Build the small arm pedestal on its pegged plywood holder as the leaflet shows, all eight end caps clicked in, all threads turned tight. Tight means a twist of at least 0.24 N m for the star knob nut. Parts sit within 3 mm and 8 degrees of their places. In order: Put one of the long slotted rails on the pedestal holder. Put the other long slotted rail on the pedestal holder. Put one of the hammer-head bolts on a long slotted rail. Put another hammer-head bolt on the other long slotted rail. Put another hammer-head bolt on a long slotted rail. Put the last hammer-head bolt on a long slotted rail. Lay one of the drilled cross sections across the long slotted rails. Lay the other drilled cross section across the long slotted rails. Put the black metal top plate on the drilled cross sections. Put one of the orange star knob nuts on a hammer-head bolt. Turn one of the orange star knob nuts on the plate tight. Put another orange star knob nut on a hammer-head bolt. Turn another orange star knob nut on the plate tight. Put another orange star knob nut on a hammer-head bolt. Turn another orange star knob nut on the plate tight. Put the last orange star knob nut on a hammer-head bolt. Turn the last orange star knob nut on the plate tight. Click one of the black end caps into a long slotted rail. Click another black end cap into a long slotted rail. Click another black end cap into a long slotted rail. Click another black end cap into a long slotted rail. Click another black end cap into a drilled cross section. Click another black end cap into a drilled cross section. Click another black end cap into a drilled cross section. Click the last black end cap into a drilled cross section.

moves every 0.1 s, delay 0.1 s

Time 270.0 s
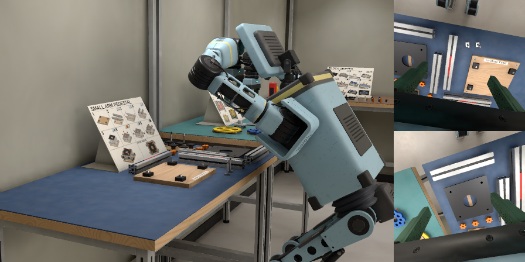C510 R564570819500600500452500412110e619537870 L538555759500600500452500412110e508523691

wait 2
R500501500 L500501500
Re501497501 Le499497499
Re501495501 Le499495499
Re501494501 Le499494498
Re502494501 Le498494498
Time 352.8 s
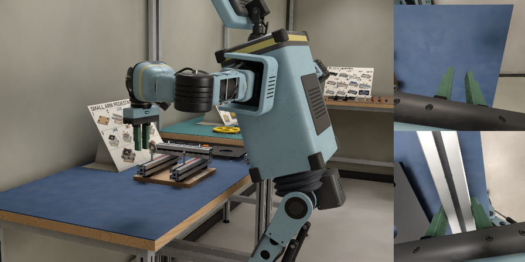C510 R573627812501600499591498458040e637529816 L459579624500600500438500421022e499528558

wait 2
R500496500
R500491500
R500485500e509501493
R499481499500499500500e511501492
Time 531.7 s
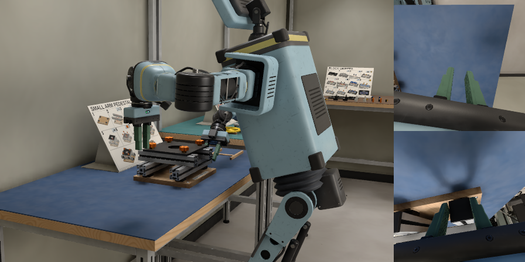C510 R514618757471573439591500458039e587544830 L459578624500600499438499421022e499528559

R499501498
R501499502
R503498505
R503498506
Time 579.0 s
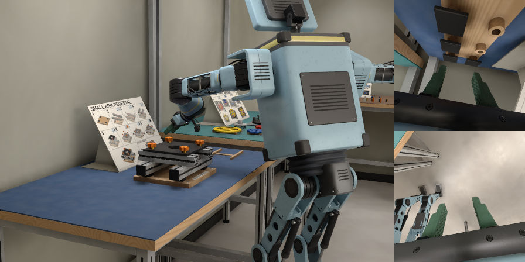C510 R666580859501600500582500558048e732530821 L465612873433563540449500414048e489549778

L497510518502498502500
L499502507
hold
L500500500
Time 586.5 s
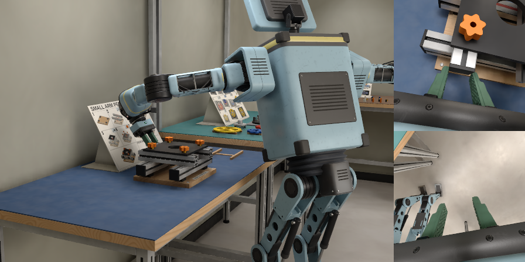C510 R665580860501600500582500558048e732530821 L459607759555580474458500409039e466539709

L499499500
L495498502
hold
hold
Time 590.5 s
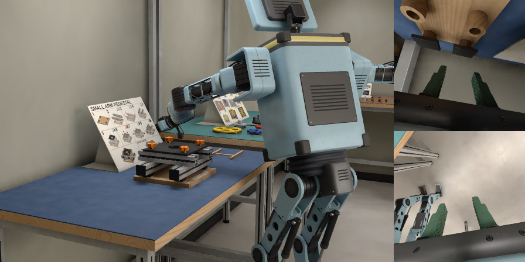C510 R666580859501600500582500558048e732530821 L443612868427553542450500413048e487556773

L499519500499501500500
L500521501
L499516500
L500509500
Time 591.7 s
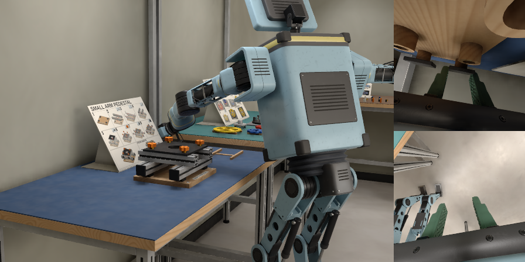C510 R666580859501600500582500558048e732530821 L443621869427553542449499414039e492560775

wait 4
L500496500
L500491500
L500486500
L500482500e491488497
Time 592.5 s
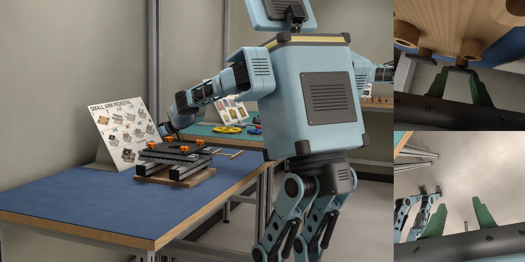C510 R666580859501600500582500558048e732530821 L443618869427553542449499414039e490559774

L501469499499500499500e485480494
L504457495498499497500e480475489
L510450488496499492500e477471484
L516450480493499488500e478469481
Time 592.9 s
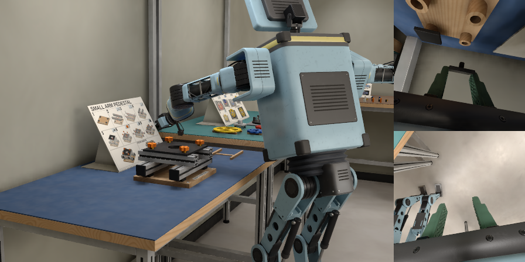C510 R666580859501600500582500558048e732530821 L445603867429557541450499413039e481549769

L521456470491499484500e479471477
L526466460489498481500e480476474
L526477451488498480500e481482469
L524485444488499480500e482487465
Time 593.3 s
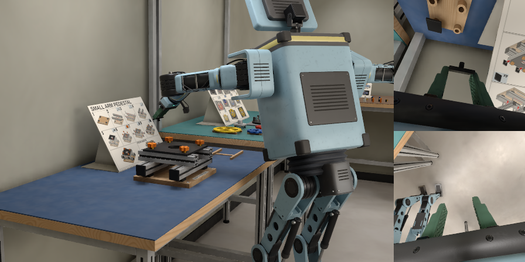C510 R666580859501600500582500558048e732530821 L455586852445577531451500413039e472538757

L519492440489499480500e484491460
L515498438490498481500e486495457
L510502437490498482500e488496454
L506507436490499483500e491498452
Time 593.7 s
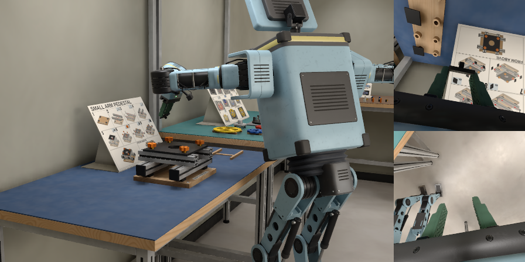C510 R666580859501600500582500558048e732530821 L463583826468593517453500412039e466535738

L500507437491499484500e494497451
L496508437491499484500
L493510438492499484500
L489510439492498484500
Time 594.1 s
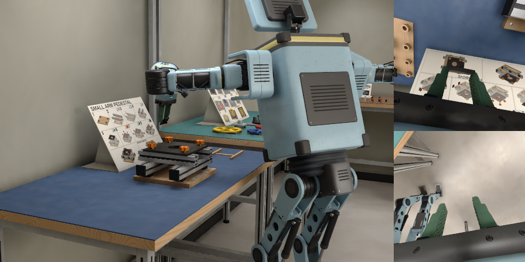C510 R666580859501600500582500558048e732530821 L462586795494600503454500411039e464534717

L486511440492498485500
L484511441492499486500
L481511442493499486500
L480511444493499485500
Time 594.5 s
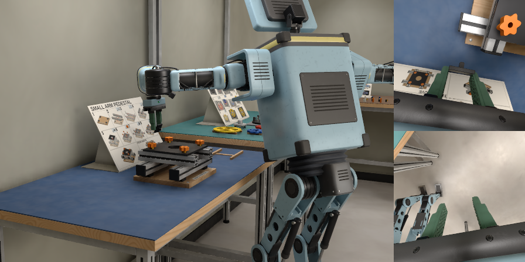C510 R666580859501600500582500558048e732530821 L456591772514599493455500411039e467532700

L479512444492499485500
L478513444492499485500
L478514446493499486500
L479515447494499487500
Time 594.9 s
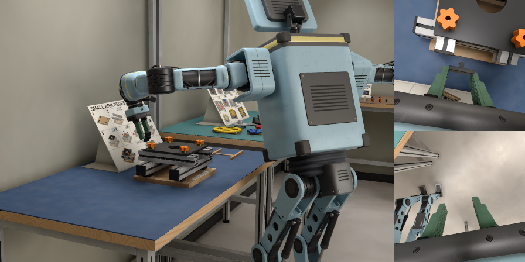C510 R666580859501600500582500558048e732530821 L446596748536592483457500410039e469532694

L484515454495500491500
L489513465496500495500
L494508481498500498500
hold
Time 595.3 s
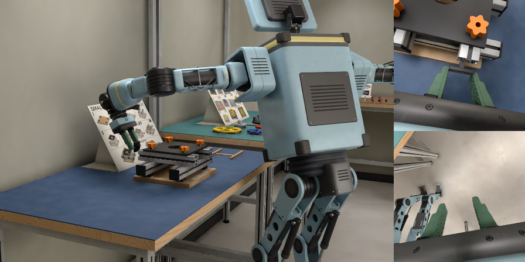C510 R666580859501600500582500558048e732530821 L440602729548585478458500409039e469533693

L500500500
hold
L501502500
L502510499
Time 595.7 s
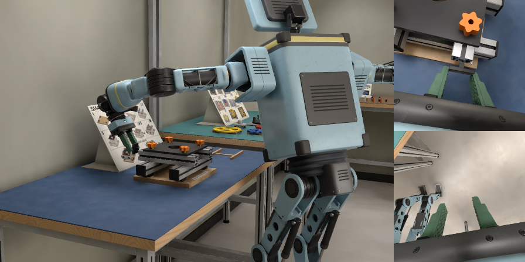C510 R666580859501600500582500558048e732530821 L440602729548585478458500409039e469533693

L504517498
L505512499
L505504499500500500500
L505500497
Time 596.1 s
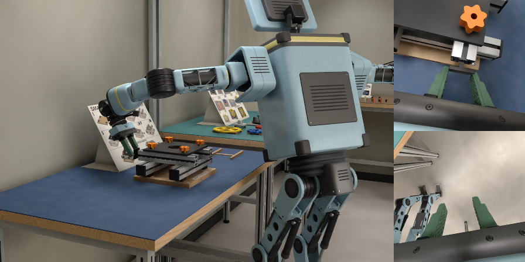C510 R666580859501600500582500558048e732530821 L442607729548585478458500409039e470533693

L506500497
hold
L502499499
hold
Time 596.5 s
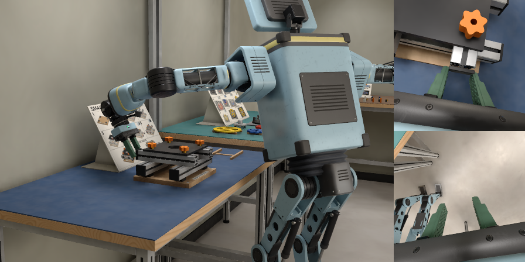C510 R666580859501600500582500558048e732530821 L443607728548585478458500409039e470532692

hold
L503499499
L505499498
L505500497
L505501497
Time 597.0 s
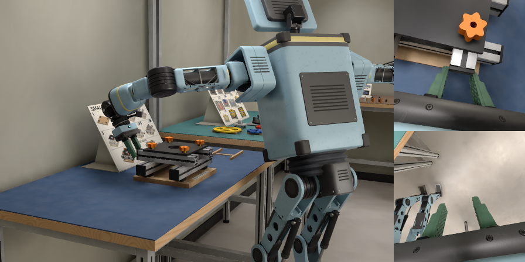C510 R665580859501600500582500558048e732530821 L444607727547585478458500409039e471532690

L509502496
L511503495
L511503495
hold
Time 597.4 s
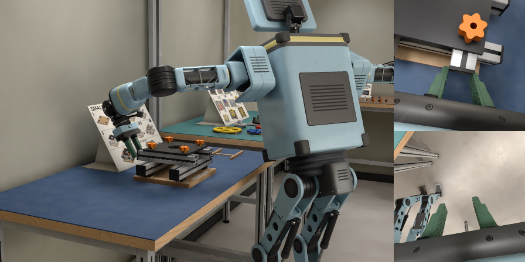C510 R665580860501600500582500558048e732530821 L444607727546586479458500409039e471531689

L507502497
L503500499
L499498500
L496497501
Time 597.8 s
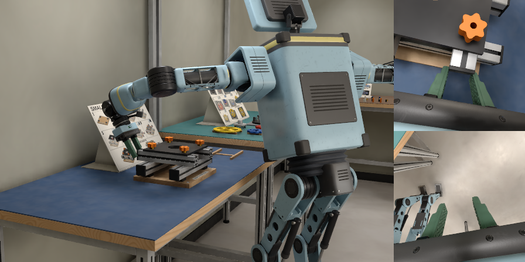C510 R666580859501600500582500558048e732530821 L444607727548585478458500409039e471532690

L496497501
hold
L498497501
hold
hold
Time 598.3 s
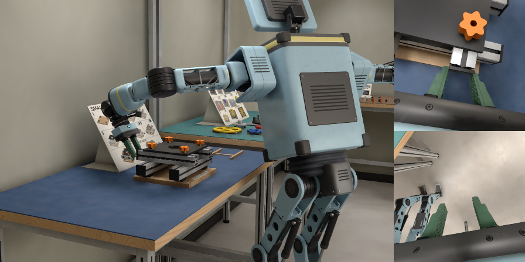C510 R666580859501600500582500558048e732530821 L444607727548585478458500409039e470532691

L498497501
L497496501
L497496501
hold
hold
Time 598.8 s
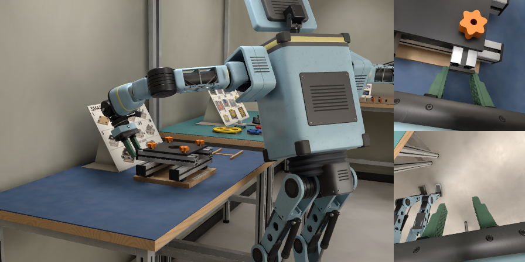C510 R666580859501600500582500558048e732530821 L443607728548585478458500409039e470532692

L493495503
L489492505500500500500
L491485504
L497484502
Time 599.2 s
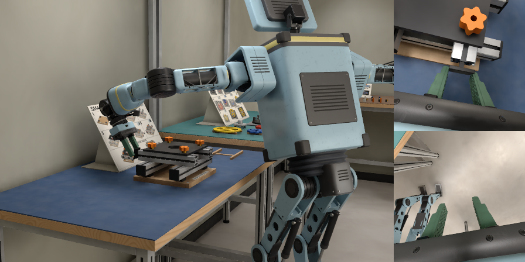C510 R666580859501600500582500558048e732530821 L440605729548585478458500409039e469533693

L499489500
L500496500
hold
hold
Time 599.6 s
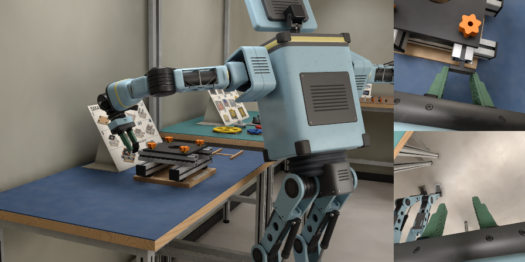C510 R666580859501600500582500558048e732530821 L440601729548585478458500409039e470532693

L501511499500500501500
L502521499501500502500
L503516499
L504505498
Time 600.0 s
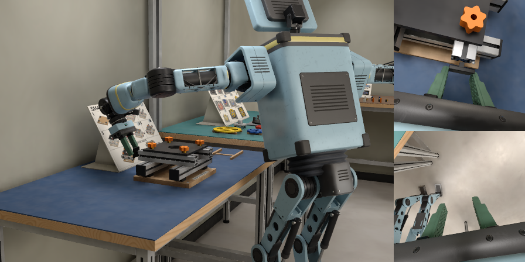C510 R666580859501600500582500558048e732530821 L441607729546586478458500409039e470533693

L506500497
L506500497
L504500498
hold
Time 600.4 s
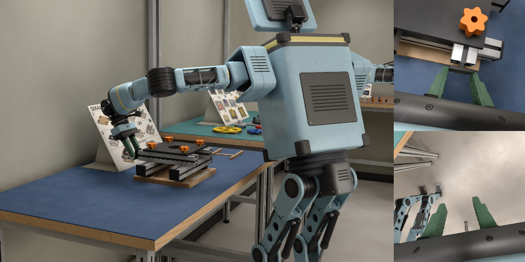C510 R665580859501600500582500558048e732530821 L443607728546586479458500409039e470532691

hold
hold
L503499499
L505499498
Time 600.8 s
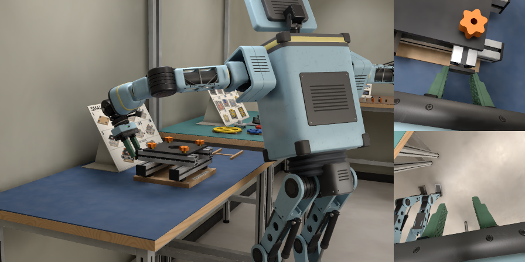C510 R666580859501600500582500558048e732530821 L443607728546586479458500409039e471532690

L506499497
L505500497
L509502496
L512503495
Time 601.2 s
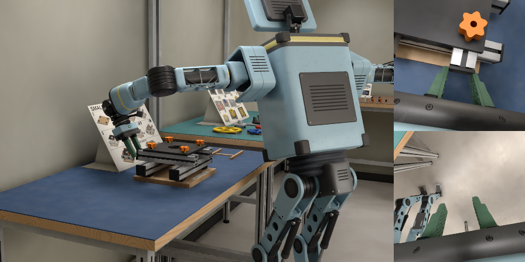C510 R665580860501600500582500558048e732530821 L444607727545587479458500409039e471531689

L511502495
L510502496
L506501497
L501499499
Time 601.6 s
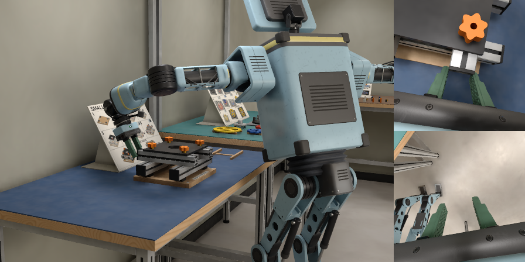C510 R665580860501600500582500558048e732530821 L444607727545587479458500409039e471530688

L498498501
L495497502
L494496502
hold
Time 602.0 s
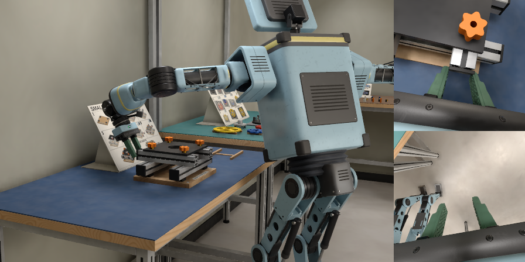C510 R666580859501600500582500558048e732530821 L443607728546586479458500409039e471532690

hold
hold
L493495503500500500500
L488493505
L489485505
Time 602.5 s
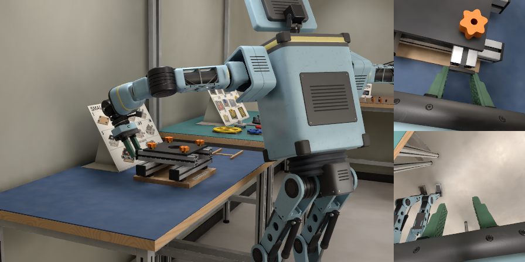C510 R666580859501600500582500558048e732530821 L442607728545587479458500409039e470532692

L496482503
L499488500
hold
L500500500
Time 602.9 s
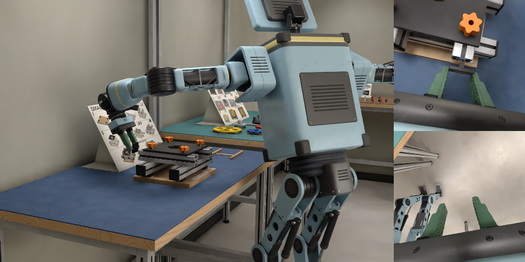C510 R666580859501600500582500558048e732530821 L440601729546586479458500409039e470532692

hold
L500501500
L501506500
L502511500
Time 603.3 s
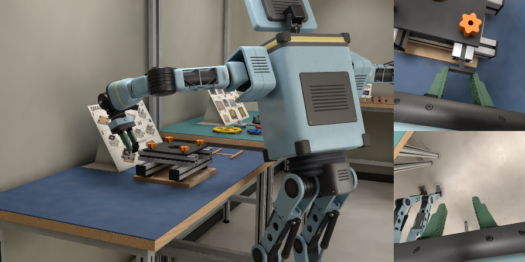C510 R666580859501600500582500558048e732530821 L440602729546586479458500409039e470532692

L502513499
L502512499500500501500
L503508499
L505502498
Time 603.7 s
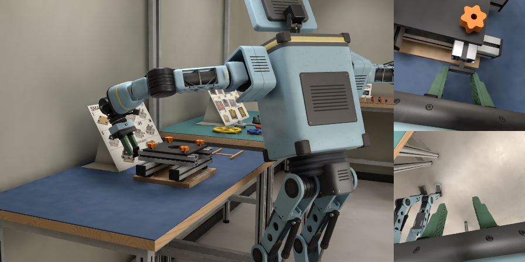C510 R666580859501600500582500558048e732530821 L441607729545586478458500409039e470533692

L506500497
L506500497
L505500498
hold
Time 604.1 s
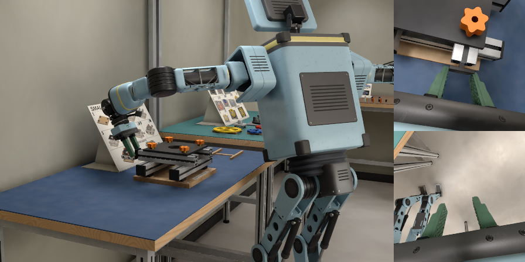C510 R665580859501600500582500558048e732530821 L443607728545587479458500409039e471531690

hold
hold
L503499499
L506499497500500499510
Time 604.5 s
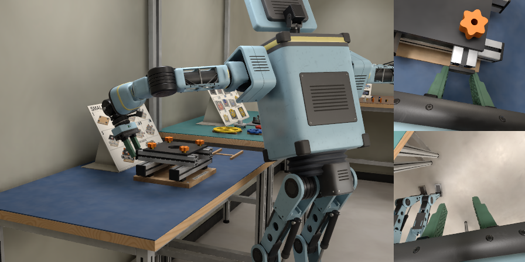C510 R665580859501600500582500558048e732530821 L444607728545587479458500409039e471531690

L505499498500500499509
hold
hold
hold
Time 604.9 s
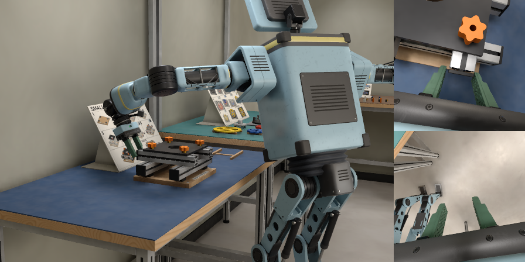C510 R666580859501600500582500558048e732530821 L445607727545586479458500409048e471531689

L498501501499500499500
L497501501498500497460
L498501501499500497460
L499500501500500499490
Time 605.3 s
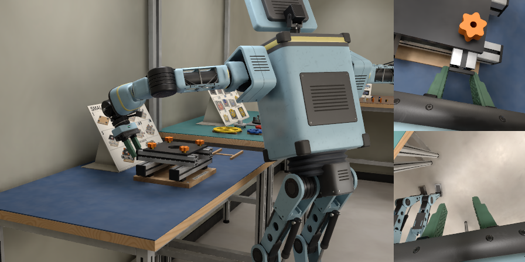C510 R666580859501600500582500558048e732530821 L444607727548585477458500409039e470532691

L500500500500500500490
L500500500500500500490
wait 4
L500500500500500501500
hold
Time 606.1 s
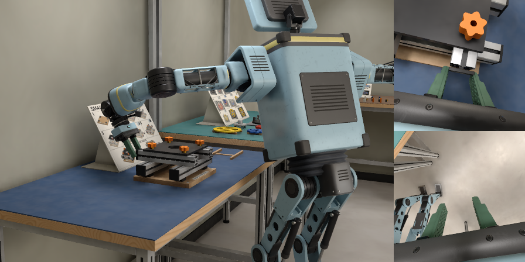C510 R666580859501600500582500558048e732530821 L444607728548585477458500409039e470532691

L502500499501500501500
L505500498
L506501497500500500500
L506502497
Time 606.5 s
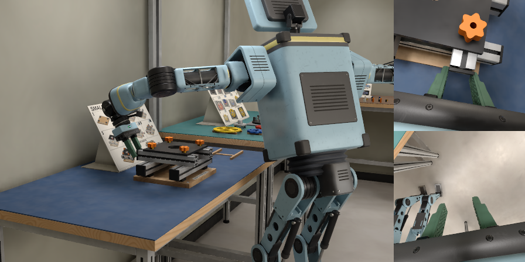C510 R666580859501600500582500558048e732530821 L444607727546586478458500409039e471531690

L510503496
L513505494
L514505494
hold
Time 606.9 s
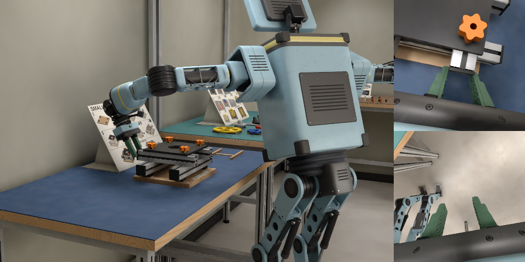C510 R665580860501600500582500558048e732530821 L444607727545587479458500409039e471530688

L509503496
L505502498
L501500500
L499499501
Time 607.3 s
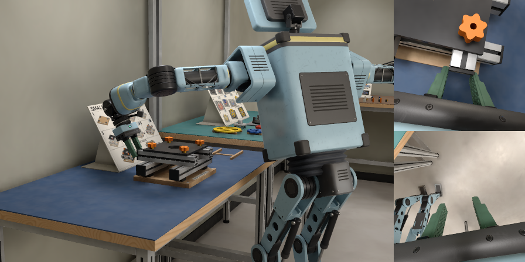C510 R666580859501600500582500558048e732530821 L444607727546586478458500409039e471531690

L498499501
hold
hold
L500499500
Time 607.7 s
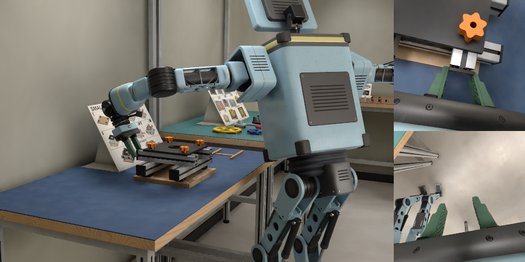C510 R666580859501600500582500558048e732530821 L444607727547585478458500409039e470532691

L499499500
L493499503
L488497506
L491488505
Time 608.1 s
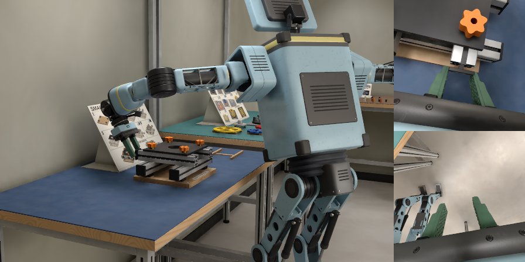C510 R666580859501600500582500558048e732530821 L441607729547585478458500409039e470533693

L496481501
L499487499
L500495500
hold
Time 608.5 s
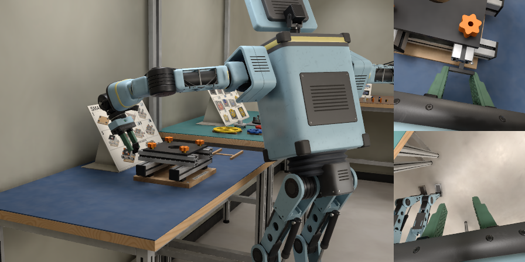C510 R666580859501600500582500558048e732530821 L440601729547585478458500409039e470532692

hold
L501507499
L502512499
L502514499500501500500
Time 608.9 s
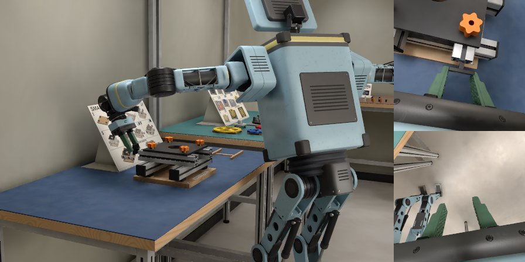C510 R666580859501600500582500558048e732530821 L441605729547585478457500409039e470533693

L502513499
L503508498
L505503498
L506500497
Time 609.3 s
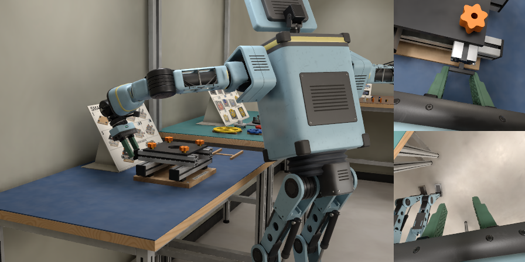C510 R666580859501600500582500558048e732530821 L442607728547585477457500410039e470533692

L506500497
L505501498
hold
hold
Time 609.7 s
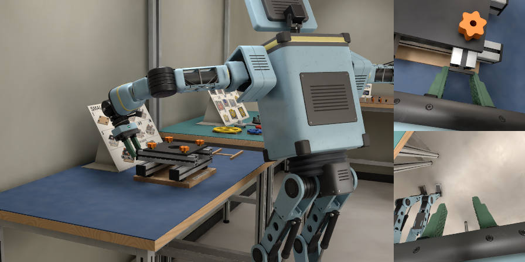C510 R666580859501600500582500558048e732530821 L444607727547585477457500410039e470532691

L500501500
hold
L503501499
L506501498500500500510
L504502498500500500509
L503502499
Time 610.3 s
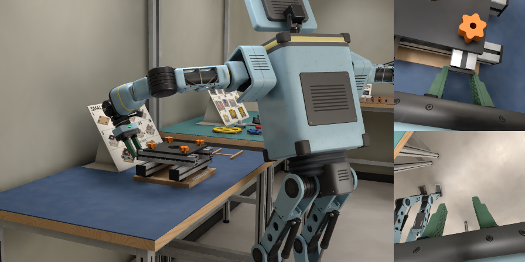C510 R666580859501600500582500558048e732530821 L445607727547585477457500410049e471532690

hold
L499499500
L496499501500499500500
L494499503500499499500
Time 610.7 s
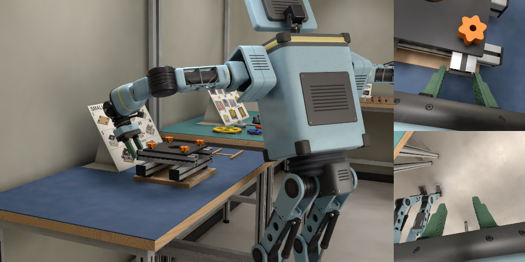C510 R666580859501600500582500558048e732530821 L445608727547585477457500410048e471532690

hold
L499500501
hold
L500500500500500500460
